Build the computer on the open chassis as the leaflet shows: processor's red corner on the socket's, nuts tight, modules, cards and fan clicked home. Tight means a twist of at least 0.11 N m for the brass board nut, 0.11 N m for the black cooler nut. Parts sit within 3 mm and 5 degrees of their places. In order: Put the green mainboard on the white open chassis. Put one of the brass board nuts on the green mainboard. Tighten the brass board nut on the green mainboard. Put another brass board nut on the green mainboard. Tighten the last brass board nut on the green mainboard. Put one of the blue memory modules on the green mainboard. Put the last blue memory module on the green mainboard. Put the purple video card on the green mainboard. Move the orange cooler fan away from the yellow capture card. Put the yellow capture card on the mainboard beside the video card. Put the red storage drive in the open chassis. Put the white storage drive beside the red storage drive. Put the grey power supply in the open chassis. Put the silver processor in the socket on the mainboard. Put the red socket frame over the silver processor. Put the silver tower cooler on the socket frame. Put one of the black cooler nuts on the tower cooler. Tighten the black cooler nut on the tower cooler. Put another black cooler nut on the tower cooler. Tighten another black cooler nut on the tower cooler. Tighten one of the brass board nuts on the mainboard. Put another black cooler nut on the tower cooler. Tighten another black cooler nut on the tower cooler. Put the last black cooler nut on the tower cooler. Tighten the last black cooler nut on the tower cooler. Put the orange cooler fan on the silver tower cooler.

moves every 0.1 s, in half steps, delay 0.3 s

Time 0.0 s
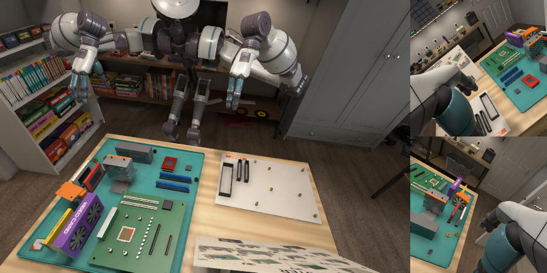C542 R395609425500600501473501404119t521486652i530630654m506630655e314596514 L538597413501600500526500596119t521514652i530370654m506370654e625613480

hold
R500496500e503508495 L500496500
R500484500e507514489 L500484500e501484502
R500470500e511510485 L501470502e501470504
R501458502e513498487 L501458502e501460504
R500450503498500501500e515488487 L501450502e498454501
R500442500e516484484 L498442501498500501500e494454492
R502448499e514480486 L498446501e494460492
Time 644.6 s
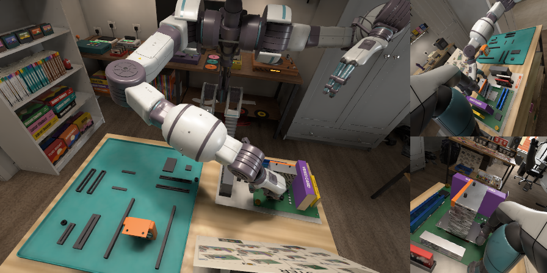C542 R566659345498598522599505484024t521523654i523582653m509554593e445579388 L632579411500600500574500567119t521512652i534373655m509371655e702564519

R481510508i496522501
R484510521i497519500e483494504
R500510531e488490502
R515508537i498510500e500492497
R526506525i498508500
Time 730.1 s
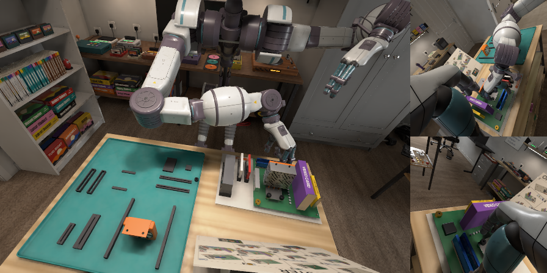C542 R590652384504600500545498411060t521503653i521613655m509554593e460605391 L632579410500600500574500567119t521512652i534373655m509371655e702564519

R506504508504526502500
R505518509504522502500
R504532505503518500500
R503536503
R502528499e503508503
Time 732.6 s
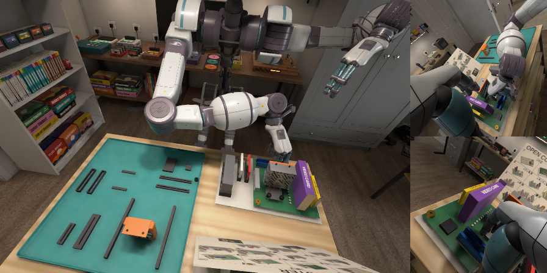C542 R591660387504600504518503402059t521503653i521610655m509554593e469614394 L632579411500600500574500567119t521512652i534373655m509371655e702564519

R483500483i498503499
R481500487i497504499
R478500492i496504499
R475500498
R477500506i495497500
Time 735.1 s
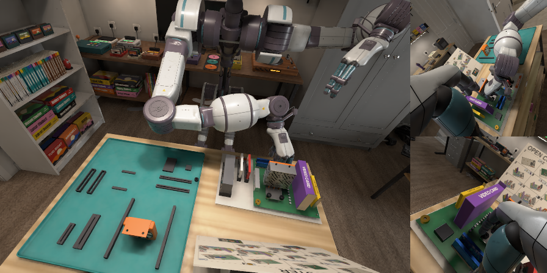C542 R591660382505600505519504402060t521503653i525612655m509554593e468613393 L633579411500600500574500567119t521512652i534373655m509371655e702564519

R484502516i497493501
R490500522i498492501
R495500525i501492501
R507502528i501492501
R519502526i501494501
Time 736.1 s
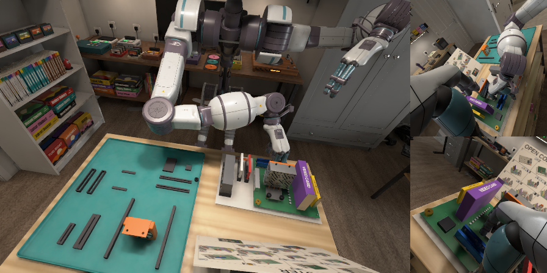C542 R590660387505600504518503402059t521503653i521610655m509554593e467614394 L632579411500600500574500567119t521512652i534373655m509371655e702564519

R489500478i499503500
R483500483i498504499
R478500487
R475500492i496506499
R473502496i495502499
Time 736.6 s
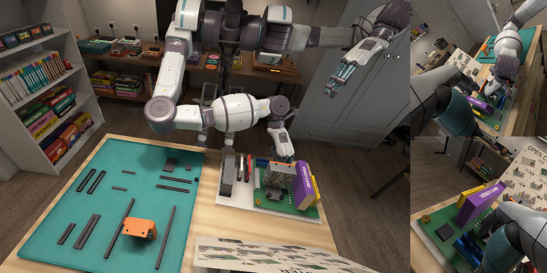C542 R592660382505600505519504402058t521503653i524609656m509554593e469613393 L632579411500600500574500567119t521512652i534373655m509371655e702564519

R477502506i495497500
R483502514i497494501
R490502522i499494501e494498499
R495502525i501493501e500498500
R508500525i501493501
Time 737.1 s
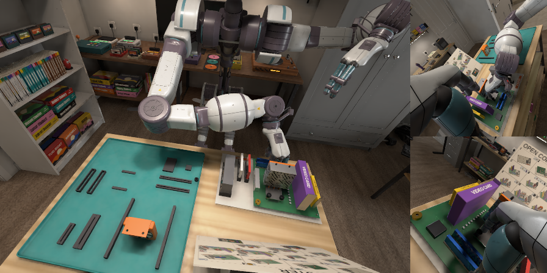C542 R586659382505600504518503402063t521503653i519619653m509554593e464613394 L632579410500600500574500567119t521512652i534373655m509371655e702564519

R519500523i501495501
R529500513i502499500
R533500499i502501500
R521500482i501503500
R509500474
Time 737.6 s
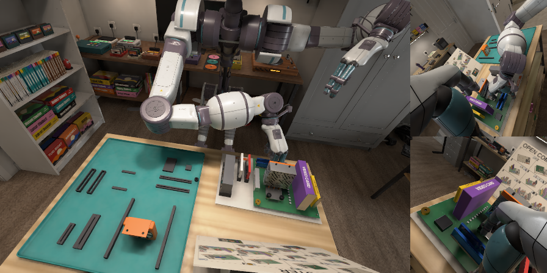C542 R588660388505600504517503402059t521503653i520611655m509554593e465614394 L632579411500600500574500567119t521512652i534373655m509371655e702564519

R497500474
R488500476e486488496
R483500483i499504499
R480502485i497507498
R475502489i496507498
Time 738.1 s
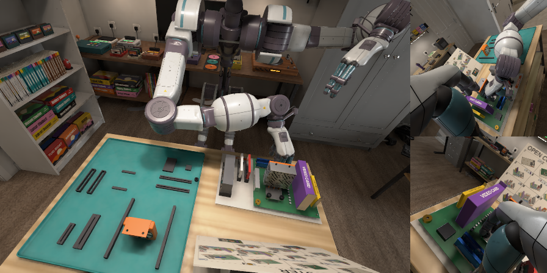C542 R592660383504600505519504402058t521503653i523609656m509554593e469613393 L632579411500600500574500567119t521512652i534373655m509371655e702564519

R472502495i495506498
R475504505i495499500
R483504514i497496500
R490502522i499494501
R495500525i500494501
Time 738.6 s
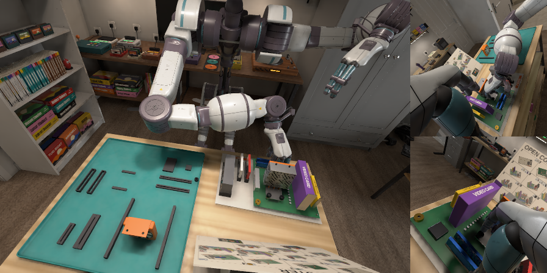C542 R587659381505600504519503402064t521503653i521620653m509554593e465612393 L632579410500600500574500567119t521512652i534373655m509371655e702564519

R506500526i501494501
R519502523i501495501
R529502510i502497501e532498494
R531500497i502499501
R521498482i501501500
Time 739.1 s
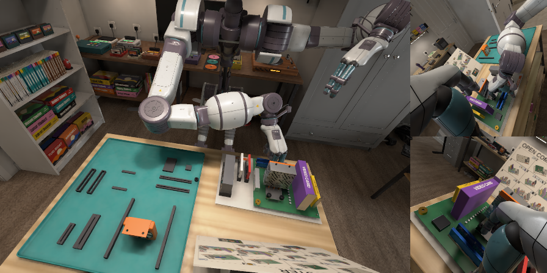C542 R586660387505600504517503402061t521503653i519614654m509554593e464614394 L632579411500600500574500567119t521512652i534373655m509371655e702564519

R511500475i501502500
R498500473
R488500476i500505499
R482500481i498507499
R480502485i496508499
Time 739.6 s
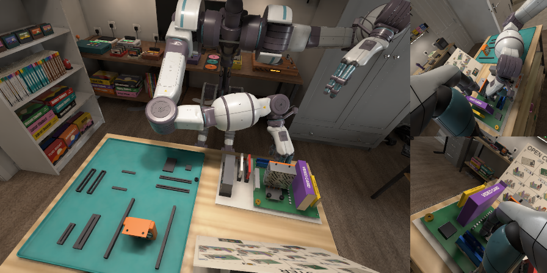C542 R592660384504600505518504402058t521503653i522609655m509554593e470613393 L632579411500600500574500567119t521512652i534373655m509371655e702564519

R477502491i496507499
R475504498i495502499e482494500
R480502507i496497500
R485502513i497494500
R488500520i500494501
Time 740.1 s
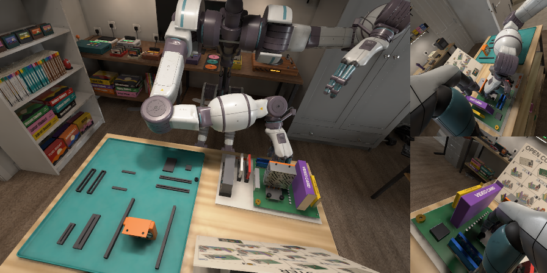C542 R589659381505600504519503402064t521503653i522620654m509554593e466613393 L632579410500600500574500567119t521512652i534373655m509371655e702564519

R492500522i501493501
R497500515i501494501
R499502506i502496500
Ri502499500
Ri501501500
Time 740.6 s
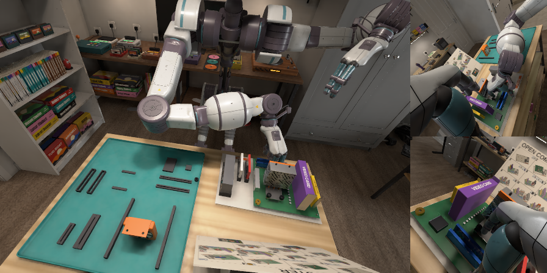C542 R585659385505600504518503402061t521503653i519614654m509554593e463613394 L632579411500600500574500567119t521512652i534373655m509371655e702564519

R501500502i501502500
R511500509
R521500516
R529500510i501502500
R531500497
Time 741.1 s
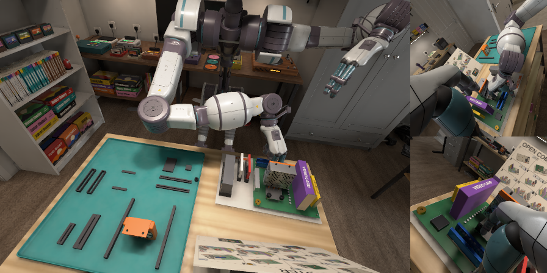C542 R585660386504600504518504402060t521503653i521612654m509554593e463613394 L632579410500600500574500567119t521512652i534373655m509371655e702564519

R523500484e518490493
R509500474i500501500
R497500474
R489500478500500500500i499502500
R485500482
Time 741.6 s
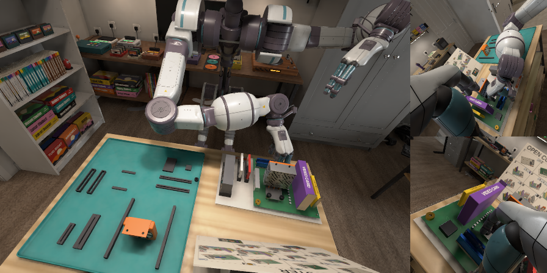C542 R592660385504600504518504402060t521503653i522612655m509554593e470614393 L632579411500600500574500567119t521512652i534373655m509371655e702564519

R480502485i497504500
R476504494i496503499
R477504501
R480504507i496496500
R483502514i498494501
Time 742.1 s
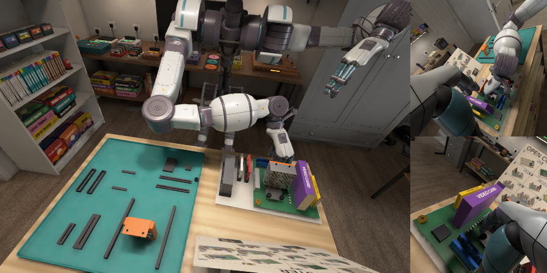C542 R590659381504600504519503402062t521503653i523617655m509554593e467612393 L633579411500600500574500567119t521512652i534373655m509371655e702564519

R490502522i499493501
R495500525i501493501e500500500
R506502529i502493501
R519502526i502493501
R529502513i502498500
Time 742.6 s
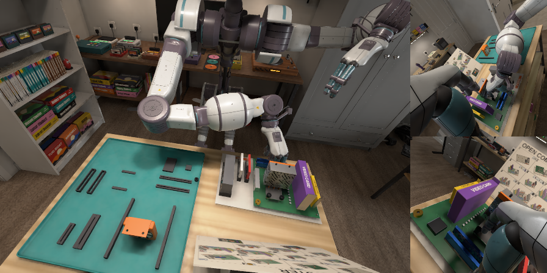C542 R585660383504600504518503402062t521503653i519617654m509554593e463613394 L632579410500600500574500567119t521512652i534373655m509371655e702564519

R533500499i501500500
R523500484i501503500
R509500474
R497500474e493488495
R488500479i499503500
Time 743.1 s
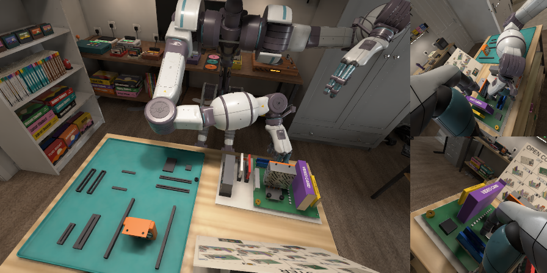C542 R591660387504600504518504402059t521503653i521610655m509554593e469614394 L632579411500600500574500567119t521512652i534373655m509371655e702564519

R483500483
R478500487i497506499
R475502492i496505498
R476504499i496500499
R480504507
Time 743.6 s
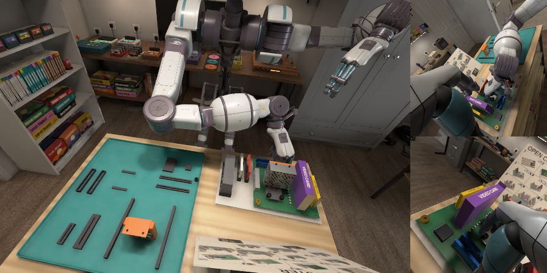C542 R591659382504600505520504402060t521503653i524613655m509554593e468612393 L633579411500600500574500567119t521512652i534373655m509371655e702564519

R486502514i498495501
R491500520i500494501
R495502525i501493501
R506502526i502493501e510502499
R518502524e523502496
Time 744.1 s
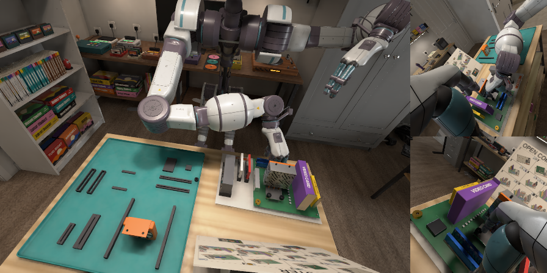C542 R586659383505600504518503402063t521503653i519617654m509554593e463613394 L632579410500600500574500567119t521512652i534373655m509371655e702564519

R529500513e530502496
R533502499i501501500e530500496
R521498482i501502500
R509500474
R497500474i500502500
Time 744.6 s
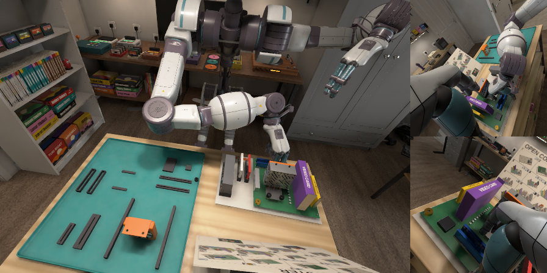C542 R590660387504600504518504402059t521503653i520611655m509554593e467614394 L632579411500600500574500567119t521512652i534373655m509371655e702564519

R489500478
R483500483i498505499
R480500485i497507499
R477502491i496507499
R475506498i496503499
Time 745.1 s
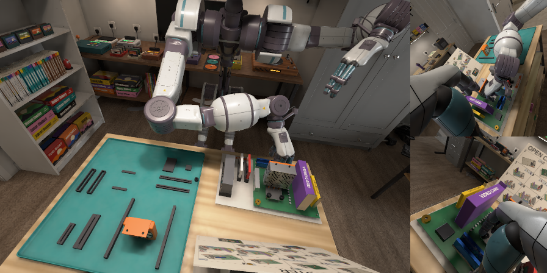C542 R591659382504600505519504402058t521503653i524609655m509554593e469613393 L632579411500600500574500567119t521512652i534373655m509371655e702564519

R478506505i497499500
R485504513i498497500
R491502520i499496501e494498499
R495502525i501494501
R506500526i502494501
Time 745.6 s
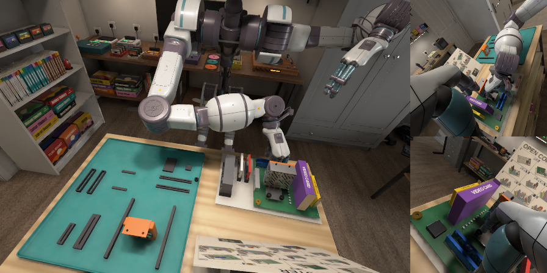C542 R586660381505600504518503402063t521503653i519618654m509554593e464613394 L632579410500600500574500567119t521512652i534373655m509371655e702564519

R518500524i502493501
R527500511i502497500
R533502499
R522500495i501502500
hold
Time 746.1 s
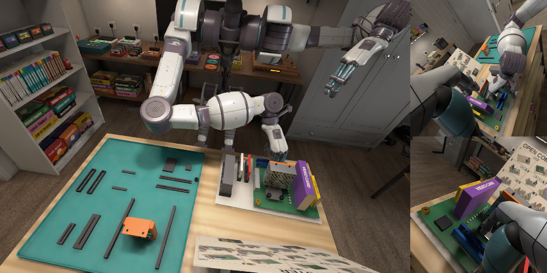C542 R588660387504600504518503402059t521503653i520611655m509554593e467614394 L632579411500600500574500567119t521512652i534373655m509371655e702564519

hold
hold
R501500489
R504502476e499490496
R498502473
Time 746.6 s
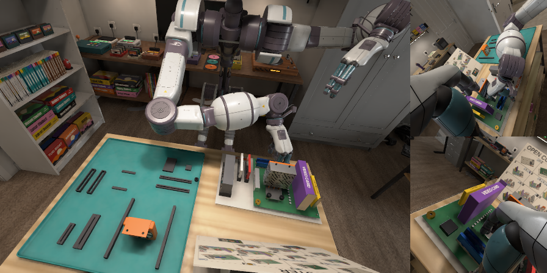C542 R591660387504600505518504402060t521503653i521613655m509554593e470614394 L632579410500600500574500567119t521512652i534373655m509371655e702564519

R489502478
R483502483i498504499
R480502485i497506499
R475502489i495507499
R474506493i495507499
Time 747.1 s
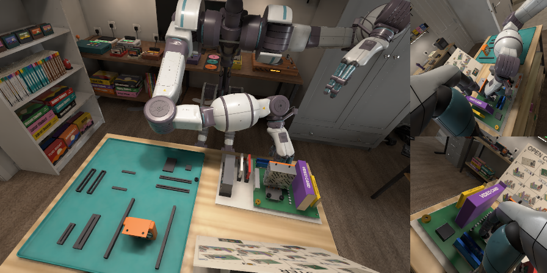C542 R591660383504600505519504402058t521503653i524609655m509554593e468613393 L633579411500600500574500567119t521512652i534373655m509371655e702564519

R477508504i496503499
R485506513i498499500
R491504520
R496502524i501496501e498500501
R506500526i502494501e509500498
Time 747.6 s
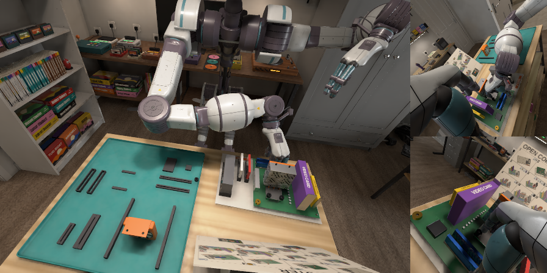C542 R586660382505600504518503402063t521503653i519619654m509554593e464613394 L632579410500600500574500567119t521512652i534373655m509371655e702564519

R518500524i502493501e522504498
R527502511i502496501e530504496
R533500496i501499500
R523500484
R511500475i501501500
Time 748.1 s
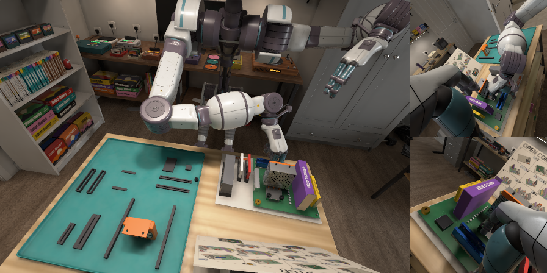C542 R587660388504600504518503402060t521503653i520613655m509554593e465614394 L632579411500600500574500567119t521512652i534373655m509371655e702564519

R497500474
R489500478i500503500
R485500482i498506499
R479502484
R476502486i496511498
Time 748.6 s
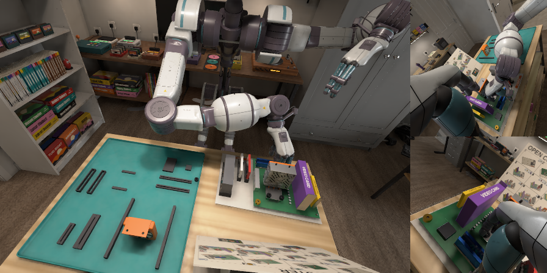C542 R592660383504600505519504402058t521503653i524608656m509554593e469613393 L632579411500600500574500567119t521512652i534373655m509371655e702564519

R471502490i495513498e480494501
R471502496i492515497e480494501
R470502499i490515497
R470506504i488513497
R474504509i486510497
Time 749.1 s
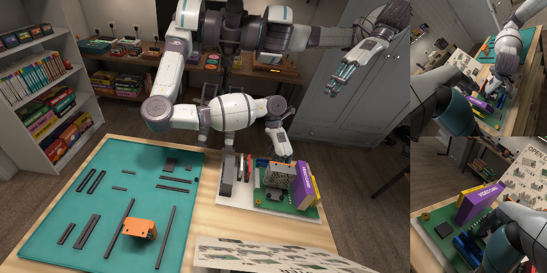C542 R590659383505600505522504402057t521503653i528608656m509554593e465613393 L633579411500600500574501567119t521512652i534373655m509371655e702564519

R483504511i485506497
R496502511i484501497
R507502502i484497498
R514502491i488495499e535500495
R513502478i491498499
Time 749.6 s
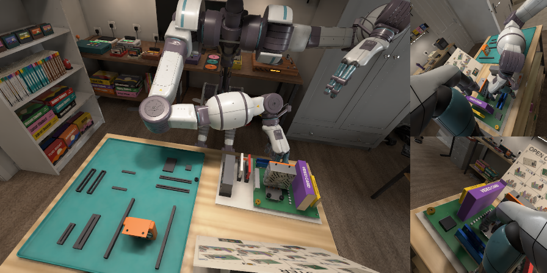C542 R589660388505600505523504403065t521503653i527624654m509554593e463613394 L633579411500600500574500567119t521512652i534373655m509371655e702564519

R510502471i493500499
R500502469i493503498
R490502472i493507498
R481504477i494510497
R473504481i494513497
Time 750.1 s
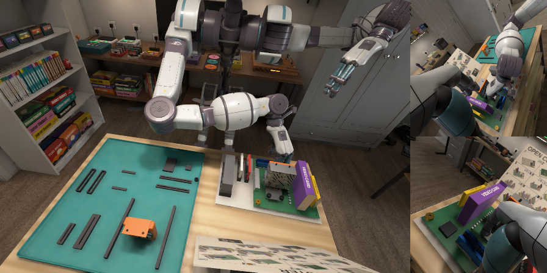C542 R592659385504600505519504402058t521503653i520607655m509554593e469613393 L632579411500600500574500567119t521512652i534373655m509371655e702564519

R469504484i494516497
R467504489i492518497
R467504491i491519497
R466504494i489519496e484496500
R466506500i488518495
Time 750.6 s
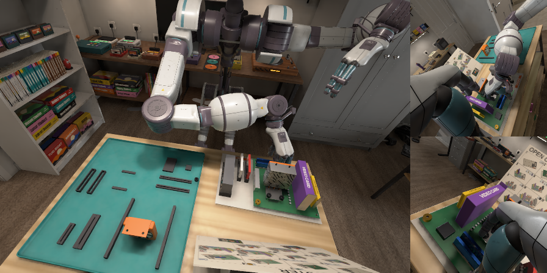C542 R591659383505600505522504403056t521503653i524605655m509554593e466613394 L633579411500600500574501567119t521512652i534373655m509371655e702564519

R470506504i486516495
R481504508i484512495
R491504508i483508495
R493504501i484505496
Ri491505497
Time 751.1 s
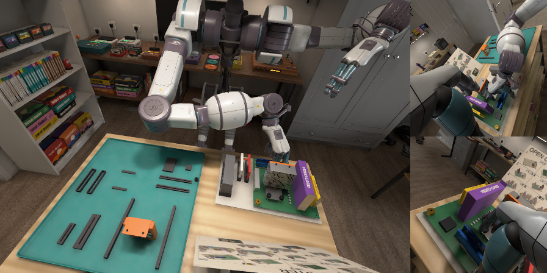C542 R588659387506600505524504403063t521503653i527620655m509554593e463613394 L633579411500600500574501567119t521512652i534373655m509371655e702564519

Ri492503497
R502502496i492502498
R500498497t500501500i498500499
R500482497t500505500i501494501
R499466496500498500500t500508500i502489501e499478490
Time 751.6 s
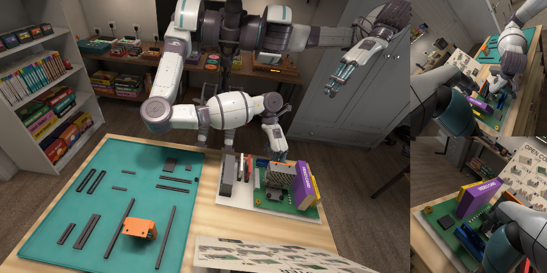C542 R587660388504600504519503402063t521503653i518619653m509554593e465614394 L632579411500600500574500567119t521512652i534373655m509371655e702564519

R499466496497486500500t500510500i503486501e488468486
R498476494494476499500t500511500i502487501
R496488493493470501500t500510500i501489500
R495494488493470501500t500509500i500489500
R495500488496470501500t500509500i501489500
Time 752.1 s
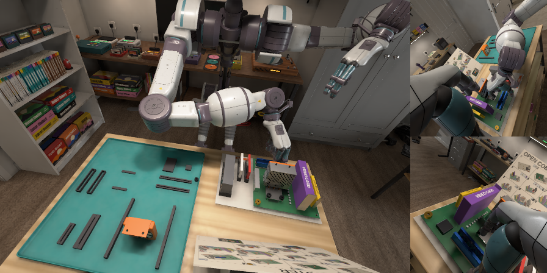C542 R587654387504600503525502403049t521511653i521607654m509554593e465610392 L632579410500600500574500567119t521512652i534373655m509371655e702564519

R497500490496470501500t500509500i501489500e469474497
R498498488494470499500t500509500i501489500e469472497
R498498488494470499500t500509500i500495500
R497500490496470501500t500503500i500496500
R497500490494470502500t500503500i500497500
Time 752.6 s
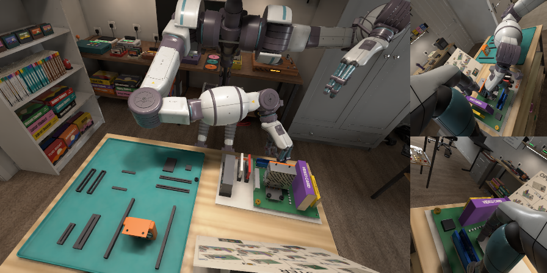C542 R586652384502600498551497414026t521525653i522590655m509554593e457604391 L632579410500600500574500567119t521512652i534373655m509371655e702564519

R497500490494468502500
R497498490497470503500t501505499i501495499m500500497
R497498490497470503500t500501500i500501500m500501500e481466495
R497500490494470502500t500504499i500497499m500500499e482464494
R498500488494470502500t500499500i500501500m500500502
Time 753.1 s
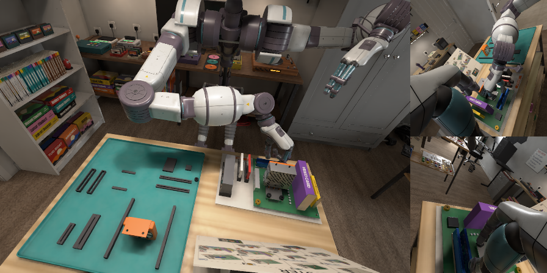C542 R586652381501600493574494433017t521531653i523583655m509554593e450597391 L632579410500600500574500567119t521512652i534373655m509371655e702564519

R498500488497470503500t500502500i500498500m500500501
R498500488497470503500t500503500i500497500m500500497
R501502489496470501500t500504499
R504504489496470501500t500498500i500502500m500500501
R504506489496470501500
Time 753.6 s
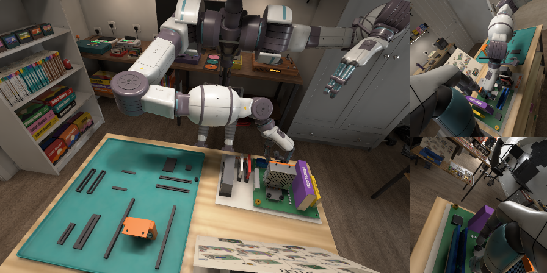C542 R585652378501599489590495456013t521534653i523582654m509554592e447588389 L632579411500600500574500567119t521512652i534373655m509371655e702564519

R504506489496470501500e502462493
R504506489496470501500e506460492
R505506491496470501500e508460491
R505508491496470501500e511464491
R505504488494470499500e514462491
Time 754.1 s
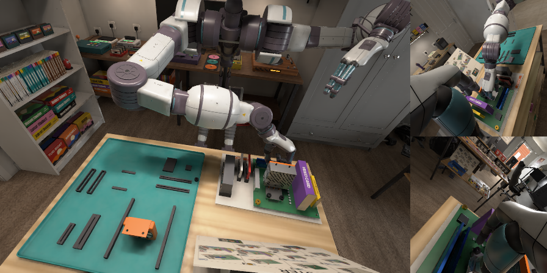C542 R586654375503599484599494484015t521534653i523583654m509554593e446580387 L632579410500600500574500567119t521512652i534373655m509371655e702564519

R505504488496470501500e516464492
R504506489494470502500e519472492
R505506488494472502500
R507514489494474502500
R507522489496480501500
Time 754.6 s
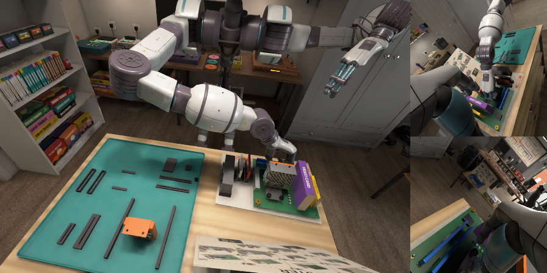C542 R588655372507598480599496515015t521533653i523583654m509554593e451569385 L632579410500600500574500567119t521512652i534373655m509371655e702564519

R505526493498488501500
R503524495
R503514497
hold
R500502500
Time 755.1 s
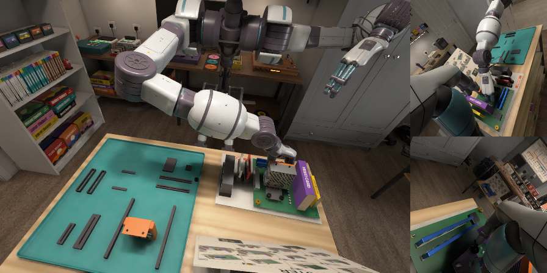C542 R589660370510597478595497530015t521533653i523583654m509554593e454571384 L632579410500600500574500567119t521512652i534373655m509371655e702564519

hold
Rt500501500
Rt500505500i500497500
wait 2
Rt501504500i500497500
hold
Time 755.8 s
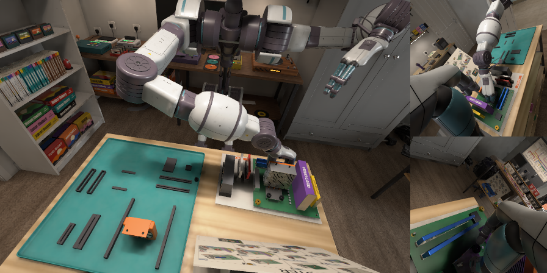C542 R590661369509597478595498530011t521536653i523581654m509554593e454572384 L632579411500600500574500567119t521512652i534373655m509371655e702564519

Rt500504500i500497500
Rt501504500i500502500
hold
Rt501504500
Rt501504500
Rt500504500
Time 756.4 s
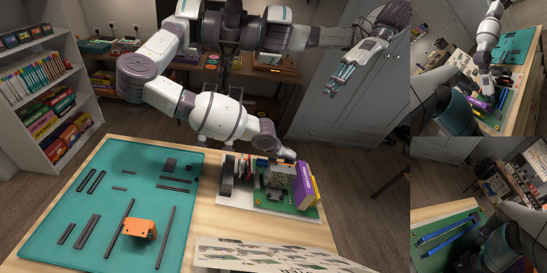C542 R590661369509597478595498530006t521540653i523579655m509554593e454572384 L632579411500600500574500567119t521512652i534373655m509371655e702564519

Rt500504500i499501500
Rt500504500
Rt501504500i500501500
Rt501503499i501497500
Rt501509497i501490498m500500497
Rt502516494i502484496m500499496
